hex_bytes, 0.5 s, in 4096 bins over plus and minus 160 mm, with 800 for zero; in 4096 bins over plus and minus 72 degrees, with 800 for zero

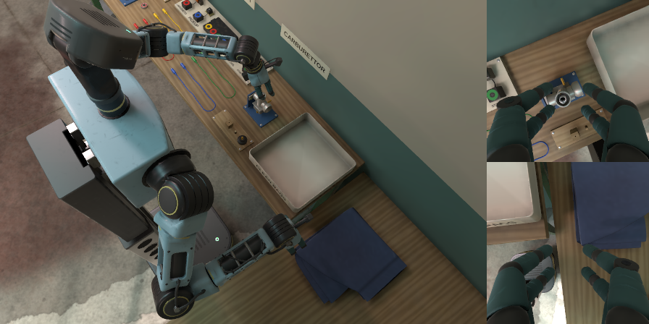R 147 1101 233, 25 96 15, 51 0 -86, 40, tips 19 -28 131, 19 28 131, -19 28 131, -19 -28 131. L 78 1048 752, 32 95 3, 22 -4 -98, 40, tips 19 28 131, 19 -28 131, -19 -28 131, -19 28 131. Base. Camera 2074, 0 91 40, 100 0 0

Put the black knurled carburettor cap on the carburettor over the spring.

800800800800800800A2080080080080080080080080080080080080061698F7978577713F0A49800800800800800800800800800800800800800800800
